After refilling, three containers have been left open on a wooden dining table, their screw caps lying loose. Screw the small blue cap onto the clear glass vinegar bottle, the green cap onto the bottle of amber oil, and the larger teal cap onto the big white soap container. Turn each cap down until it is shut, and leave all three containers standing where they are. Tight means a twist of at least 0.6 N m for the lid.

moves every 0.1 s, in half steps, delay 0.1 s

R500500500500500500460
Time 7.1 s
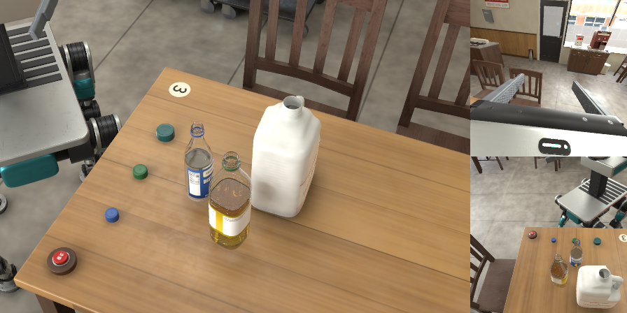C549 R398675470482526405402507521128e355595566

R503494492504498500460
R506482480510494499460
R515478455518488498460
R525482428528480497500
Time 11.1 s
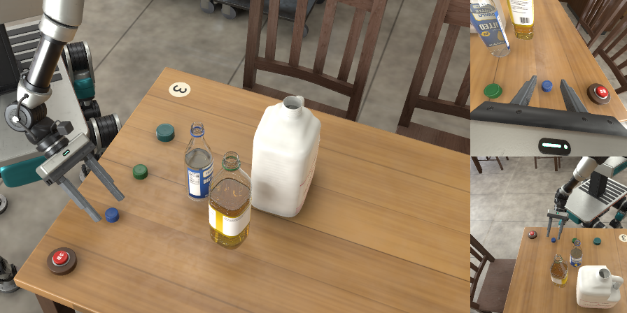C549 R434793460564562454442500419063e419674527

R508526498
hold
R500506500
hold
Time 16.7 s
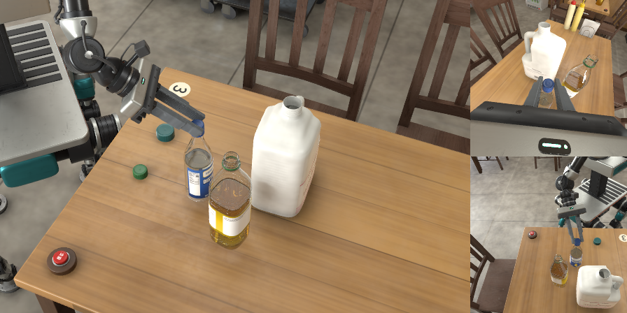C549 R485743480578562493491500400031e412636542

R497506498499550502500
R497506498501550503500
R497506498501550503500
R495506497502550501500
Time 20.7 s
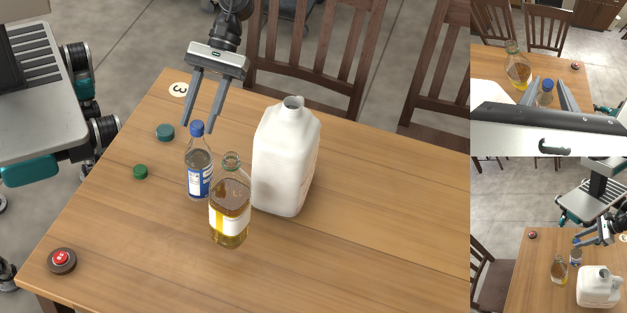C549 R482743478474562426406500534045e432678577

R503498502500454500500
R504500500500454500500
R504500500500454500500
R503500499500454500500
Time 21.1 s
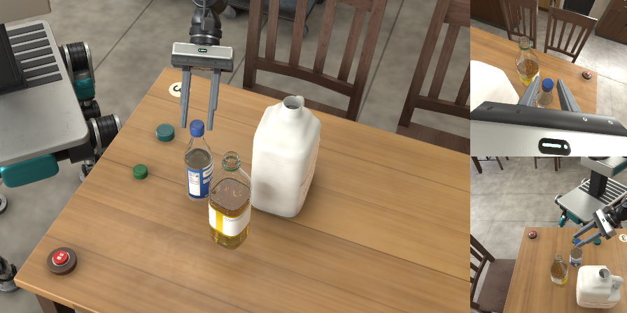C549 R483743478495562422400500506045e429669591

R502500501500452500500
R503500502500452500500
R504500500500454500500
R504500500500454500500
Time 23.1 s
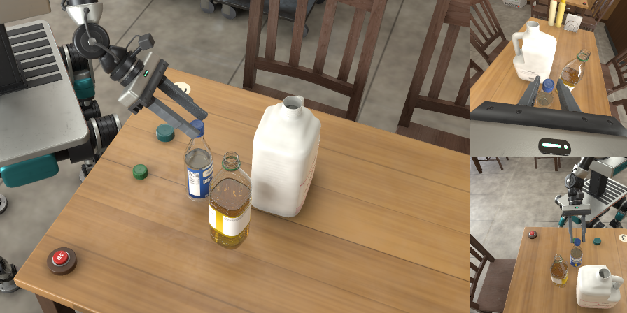C549 R485743480576562482478499403045e411632548

R500500504503452499500
R498500503503454499500
R496502502500460500500
R499500502500470500500
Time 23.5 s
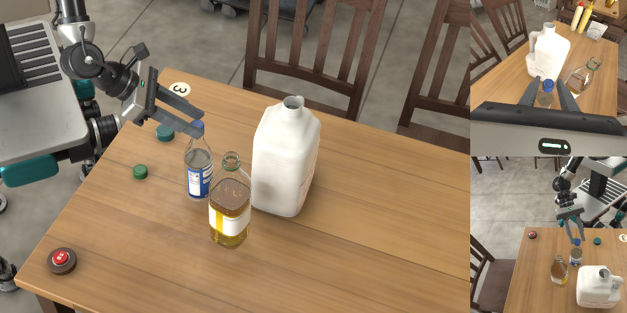C549 R485743480578562504505500400045e410636538

R499502502500482500500
R500500500
hold
R500498500500500500460
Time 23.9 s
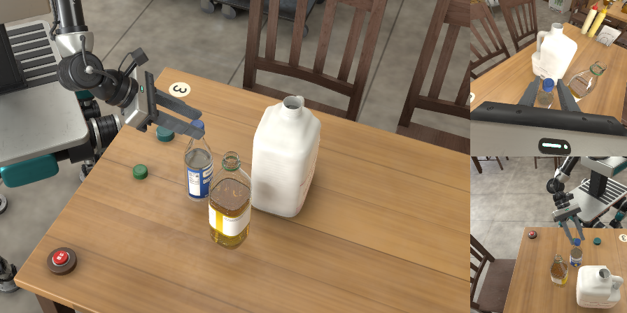C549 R485743480577562513516500401045e409639533

R500500500500500500460
R500500500500500500460
hold
hold
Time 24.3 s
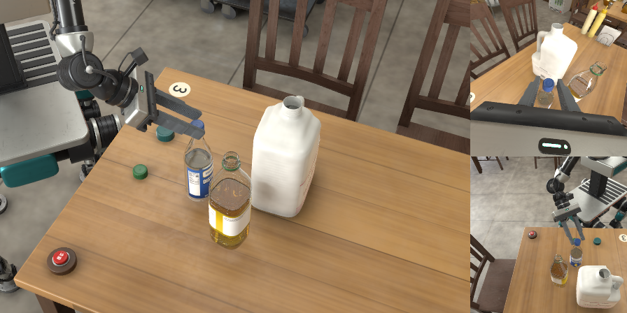C549 R485743480577562513516500401037e409639533

R500500500500500500463
hold
hold
hold
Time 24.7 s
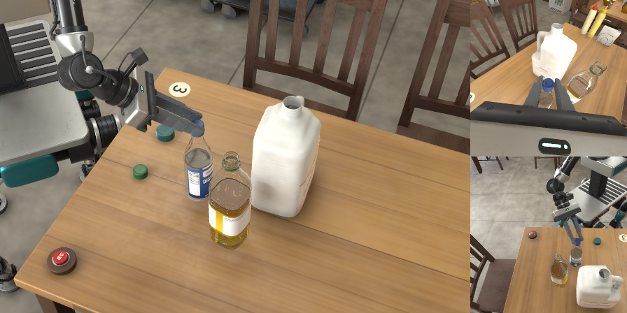C549 R485743480577562513516500401031e409639533

hold
R501502498500516500500
R501504498500532500500
R501506498499546502500
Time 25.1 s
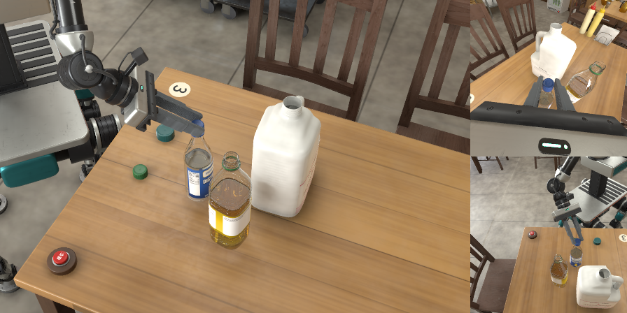C549 R485743480578562509512500401031e409639534

R499506497499548502500
R499506497499548502500
R499506497500548500500
R499506497499548502500
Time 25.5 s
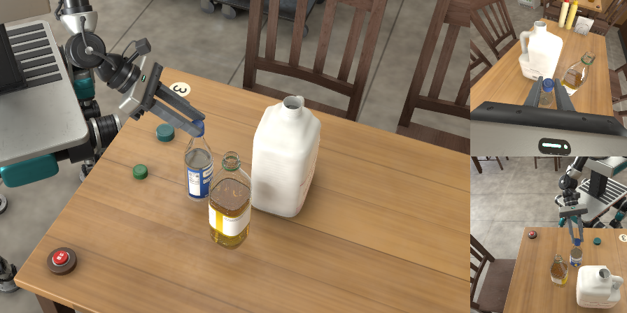C549 R485743480577562487483500401031e410633542

R498506496499548502500
R498506496499548502500
R497506498499550502500
R497506498499550502500
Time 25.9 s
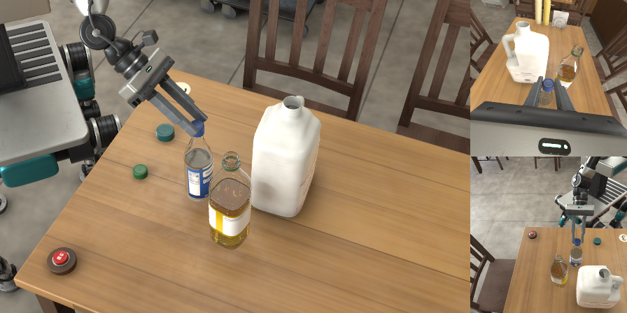C549 R485743479570562466456500410031e412630552

R497506498499550502500
R496506495501548503500
R496508495501548503500
R495508497499550502500
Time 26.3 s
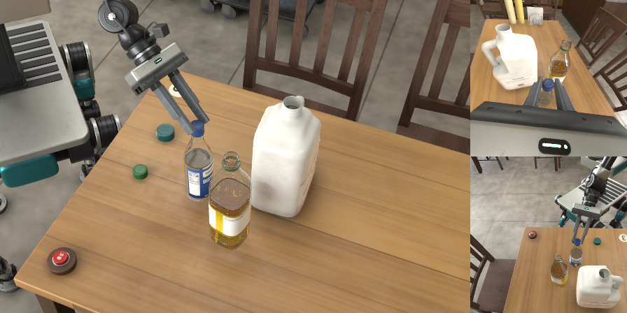C549 R485743479557562447432500427031e416633567

R495508497499550502500
R497508498499550502500
R495508497501550503500
R494508498499550502500
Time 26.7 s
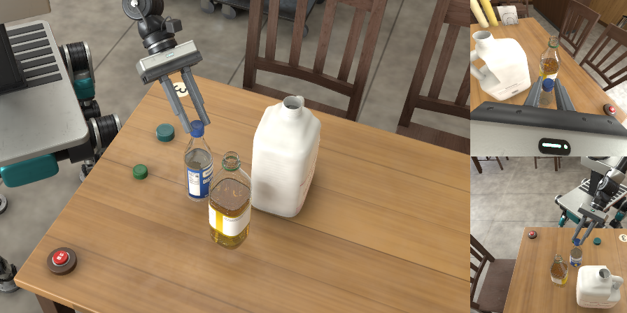C549 R484743478540562433414500449031e421641583

R494506498499550502500
R496506500499548502500
R496506500501548503500
R496506500501548503500
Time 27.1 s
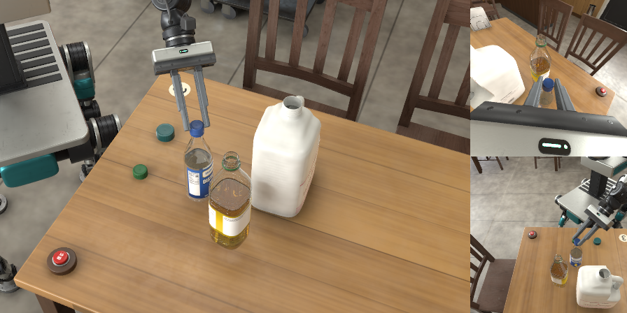C549 R483743478516562424402500480031e426658595

R494508501499550502500
R493508500499550502500
R493510500501550503500
R494512498502548501500
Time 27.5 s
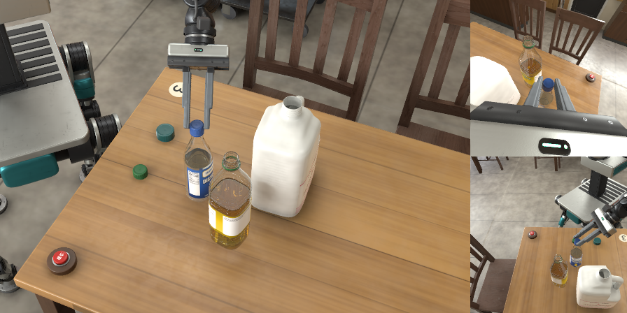C549 R483743478496562422400500505031e428668594

R494512498502548501500
R493514500502548501500
R493514500503546502500
R494510501502534501500
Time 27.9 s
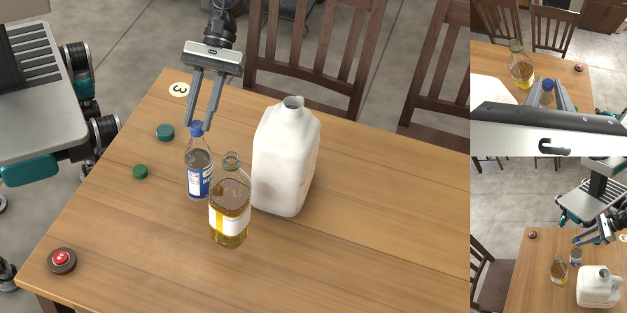C549 R483743478472562427407501536031e432679579

R496506500
R497504501
hold
hold
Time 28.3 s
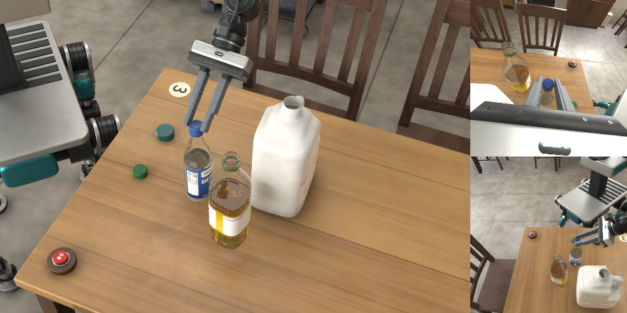C549 R482743478466562429410501543031e432681573

R498504499501500503514
hold
hold
R500500500500500500500
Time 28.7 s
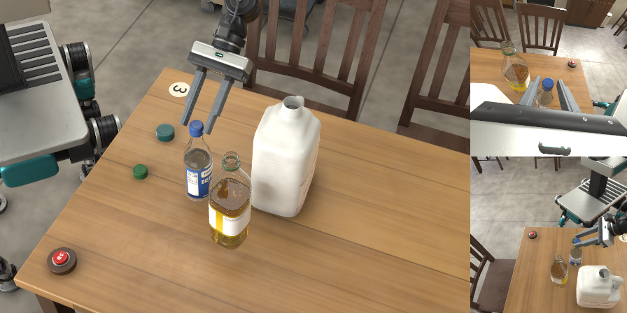C549 R482744478466562429410499543045e432682572

R500498500500498500500
R503484499501486498500
R504470500503470499500e492450578
R503464502504460498500
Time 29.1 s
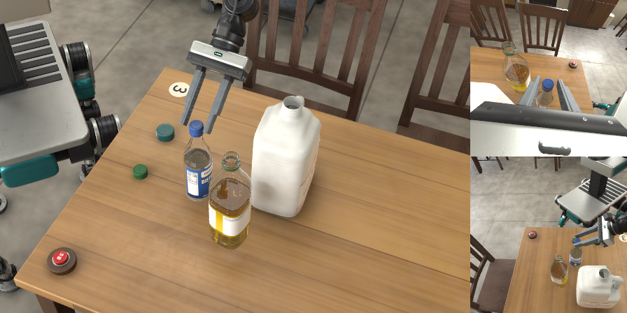C549 R482742478469562428408500540045e432680574

R503470502503456499500
R503482499503454499500
R503492499503454499500
R502498501503454499500
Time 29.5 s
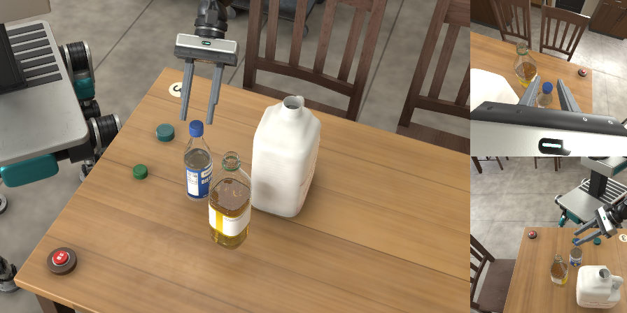C549 R483738478489564424401499514045e430669589

R502500501504456500500
R502500501504456500500
R504500500504456500500
R503502499504454500500
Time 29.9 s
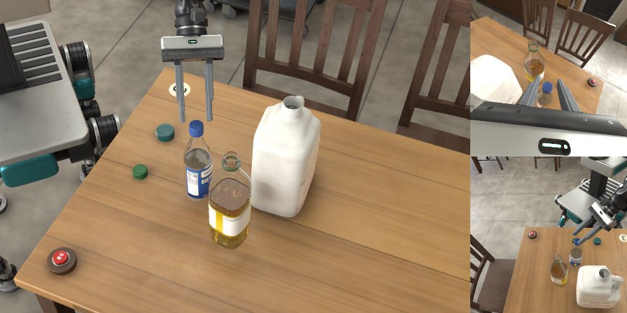C549 R483738478509566425401499487045e426656593

R503502499504454500500
R502500501504454500500
R503500502504456500500
R503500502504456500500
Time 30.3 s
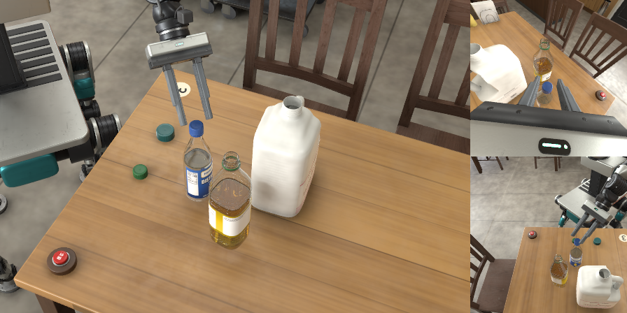C549 R483738478529568432408499460045e421642587

R503500502505456503500
R503500502505454503500
R503498502505454503500
R503500502504454500500
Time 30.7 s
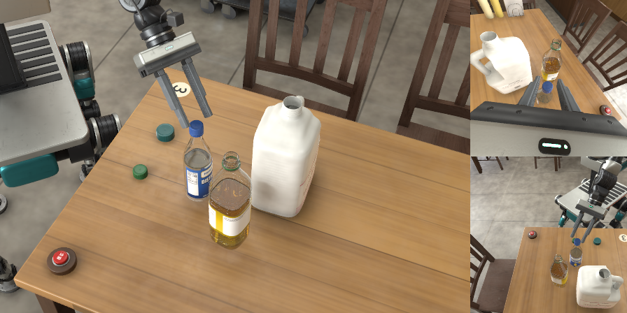C549 R484738478544570444422499437045e414629571

R503498502504454500500
R503500502503454502500
R503498502505456503500
R503502502503462502500
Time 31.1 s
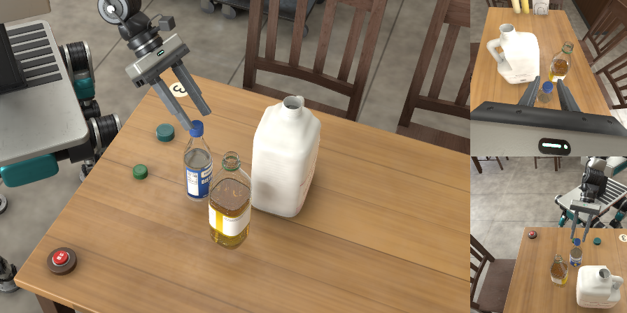C549 R485738479557571459442499419045e404622551

R500504500503470502500
R500504500502482501500
Re486504477
R500502500
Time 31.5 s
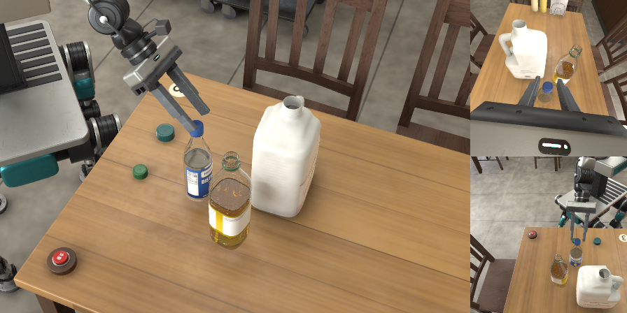C549 R485738479562573469456499410045e394621535

hold
hold
hold
hold
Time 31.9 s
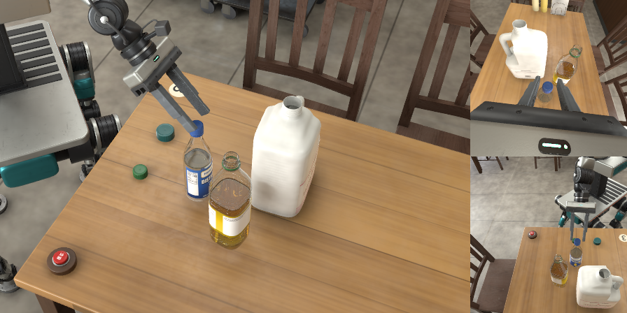C549 R485739479562573470456500410045e394621535

R500500500500500500482
hold
hold
hold
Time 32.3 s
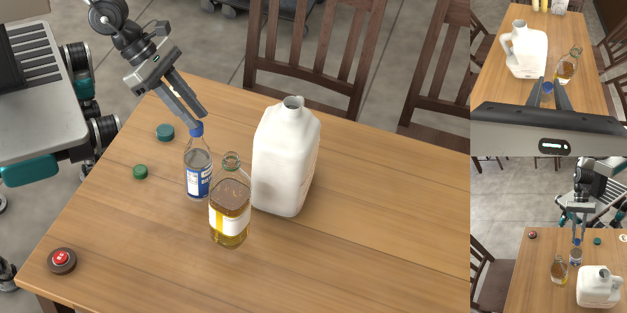C549 R485739479562573470456500410027e394621535

R500502500
R498506499
R498514499
R496522500502502501500
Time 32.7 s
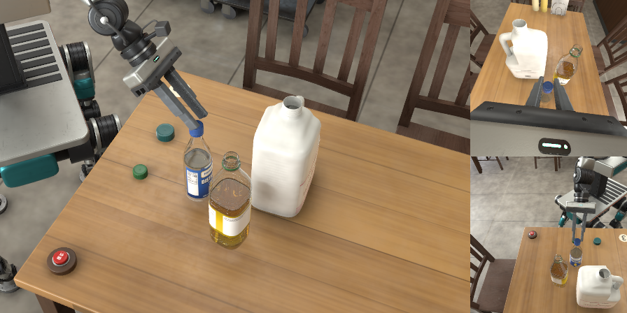C549 R485739479562573470456500410027e394621535

R494530501504510505500
R489542502505522508500
R486550503505532510500
R486556503504540512500
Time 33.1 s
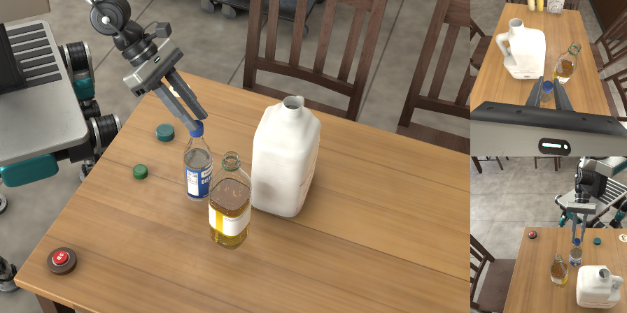C549 R485740479560573466450500413027e397622537

R484558502504546512500
R483558504504550512500
R483558504505542510500
R485558505507528512500
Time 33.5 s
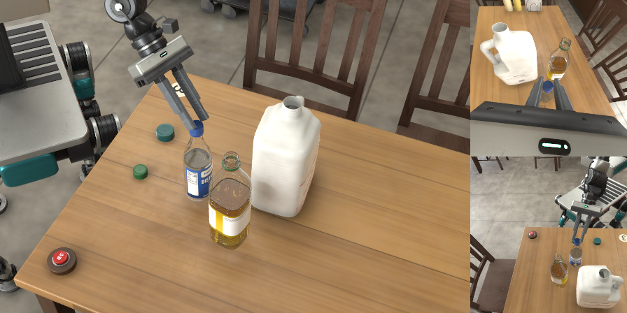C549 R484740478550572452431500428027e407624554

hold
hold
hold
R490558505507508512500
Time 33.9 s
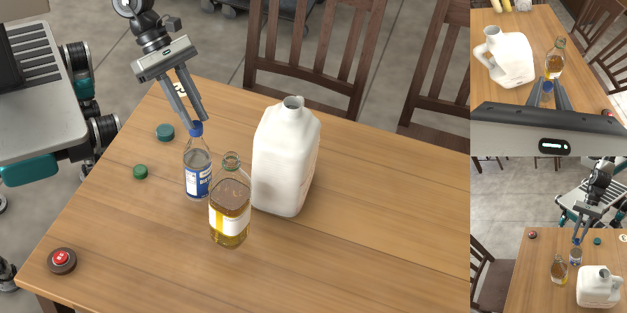C549 R484740478546573449426500433027e411627561

R488560504507514512500
R484574506509526513500
R481588507512538515500
R480590506511548516500
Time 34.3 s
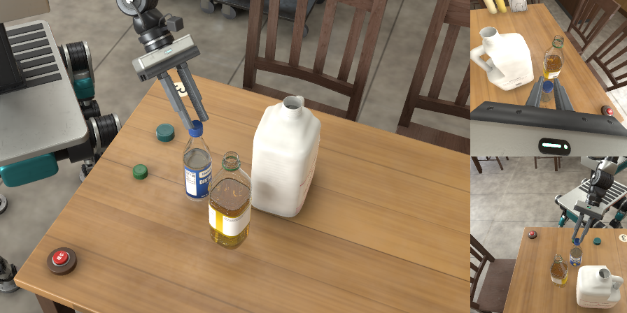C549 R484740478541573444419500441027e414630567

R507506497500494500500
hold
hold
R503508499503496502500
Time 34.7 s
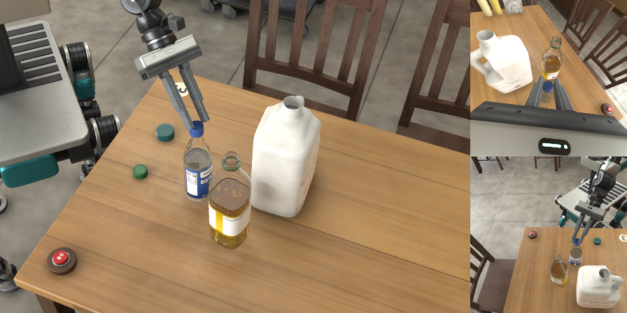C549 R484740477542571444420500440027e414630568

hold
hold
R496508502
R495506504
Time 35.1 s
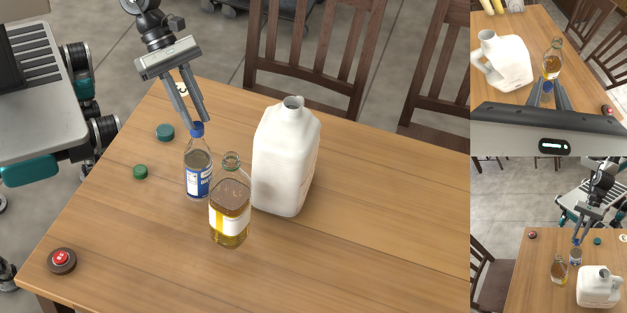C549 R484740478542572445421500439027e413629566

R497500505503490502500
R502494501502478504500
R504492500503466502500
R504492500502460501516
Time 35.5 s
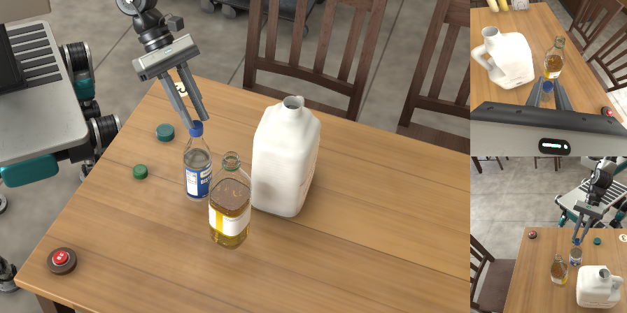C549 R484739478545574449425500434027e411626563

R503498502501464498500
R503502502501470498500
R502504504501480498500
R500502500
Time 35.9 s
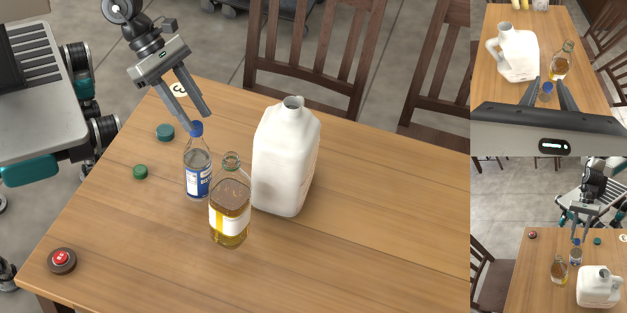C549 R485739479554574460440500420043e403622549

hold
R500502500
hold
hold
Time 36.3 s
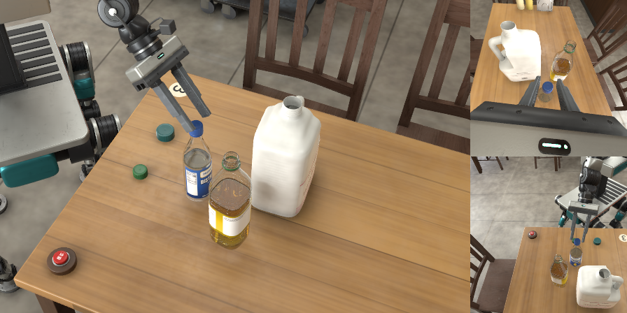C549 R485739478556573461443500418043e401621545

R500502500500500500484
hold
hold
hold
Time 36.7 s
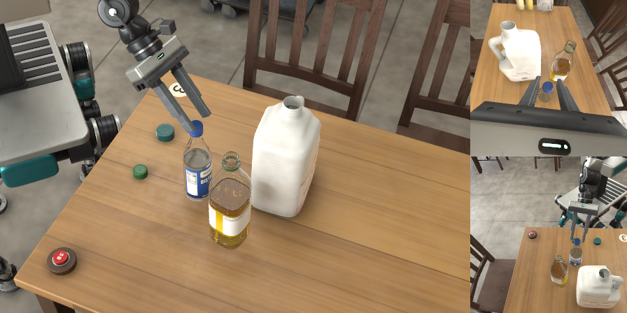C549 R485739478556573461443500418043e401622545

hold
hold
hold
R499502502
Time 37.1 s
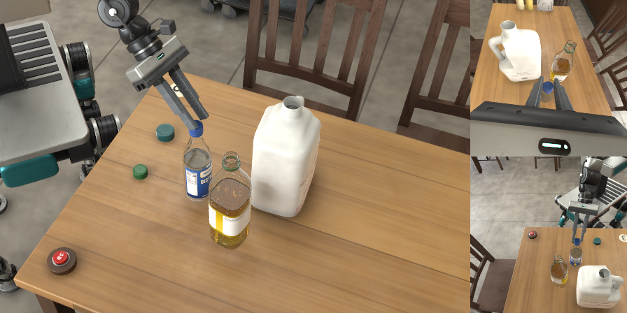C549 R485739478556573461443500418027e401622545

R496508502498500499500
R493522503499502502500
R491536503501506506500
R488548504503514509500
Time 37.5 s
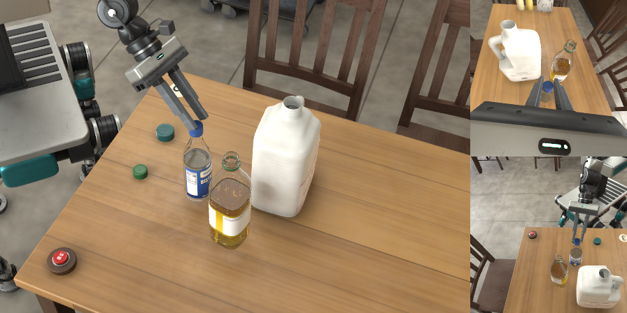C549 R484740479556573460442500419027e403622547

R483558504505520510500
R483560504505524510500
R483566504506528513500
R478586505510536518500
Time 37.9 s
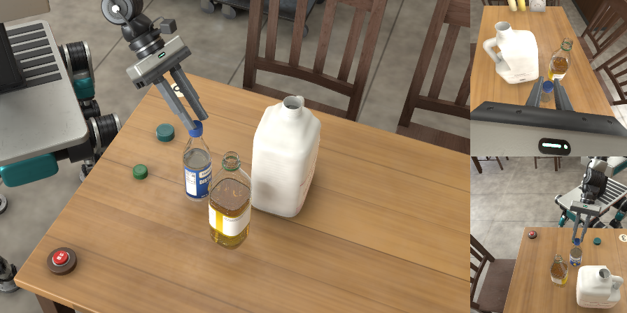C549 R484740479553572455435500424027e406624552

R504504498500496500500
R505506496500496500500
hold
hold
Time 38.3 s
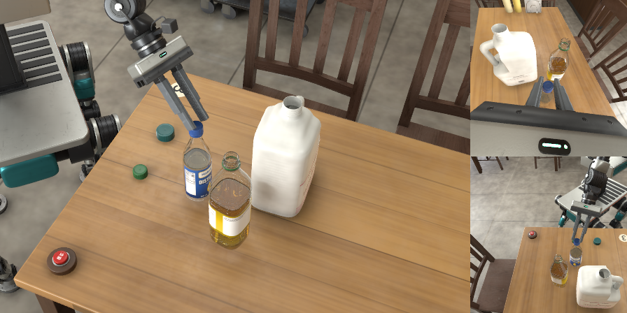C549 R485740478551572453432500426027e408625557

hold
R498506499
R499504502
hold
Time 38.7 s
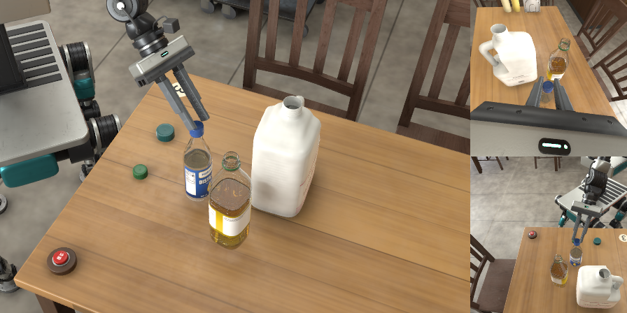C549 R485740478551572453432500427027e408625556

R500502500
hold
R497502501
R494498501
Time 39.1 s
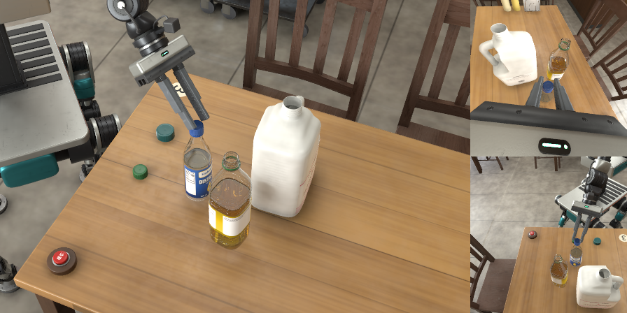C549 R485740478550573453432500427027e408624556

R493490503
R496480502
R492482512500498500500
R481494526500494500540
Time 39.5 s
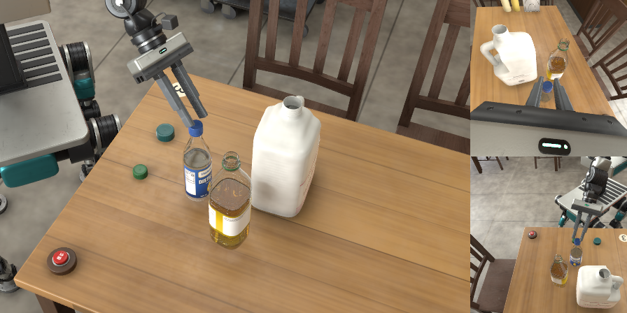C549 R484738479550573453432500427027e406623557

R461524539498486496540
R441554547494480491538
R424580544492476490500e536532518
R419590541490476489500e545550500
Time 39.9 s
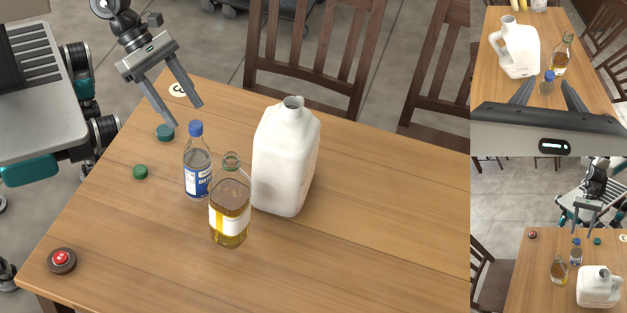C549 R475744487557570457440500420068e408623561

R416594531491476487500e553568477
R417598525491474487500
R420600520493476486500
R424604518494480487500
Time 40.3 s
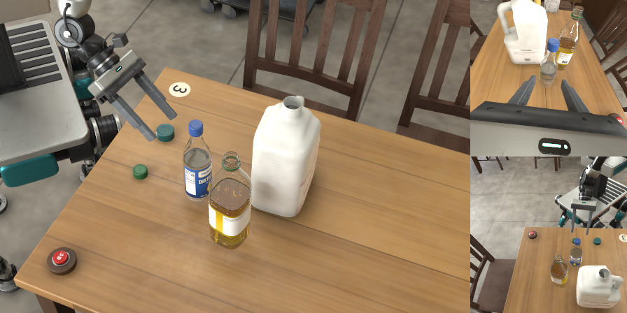C549 R460761492568563463452500412068e417637556

R426608514496488488500
R431612510497494491500
R444604506e539642480
R460588503e528624494
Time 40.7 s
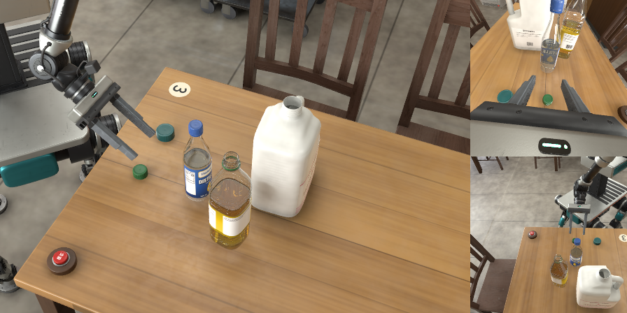C549 R450778493574558465457500410068e424655549

R476564504
R488542500
R496524500
hold
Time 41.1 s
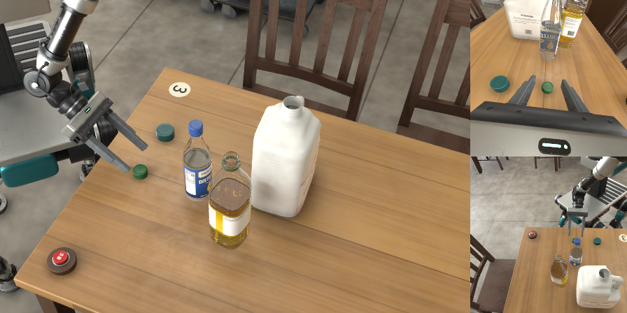C549 R445789494574557465457500410068e428673547

hold
hold
hold
R504510498
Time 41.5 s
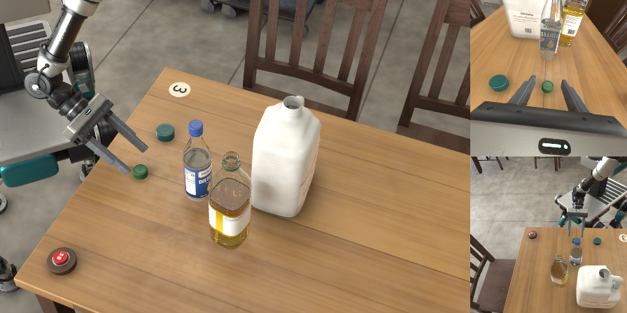C549 R445789494574558465457500410068e428673547

R509520497498500499500
R513532494
R514538493
R512536493498500499500
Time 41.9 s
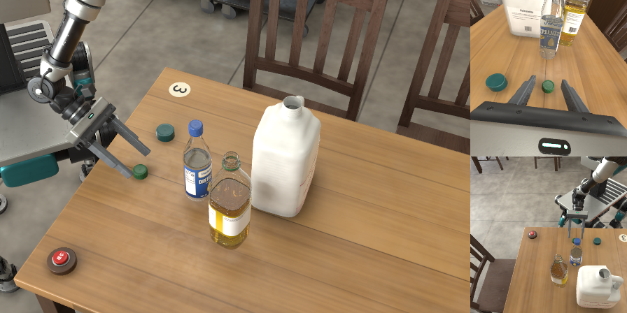C549 R447793493574557465457500410068e428676547

R508528495
R503516499
hold
hold
